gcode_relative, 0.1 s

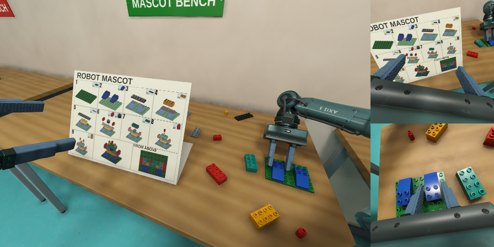R 336 -408 31, -52 42 -74, 63 77 -1, 38. L 404 139 256, 61 -67 -42, -79 -54 -28, 110. Base. Camera 113 -27 414, 79 -25 -57, -30 -95 0

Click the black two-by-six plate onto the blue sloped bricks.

T1 G91 G1 X0.0 Y0.0 Z5.1
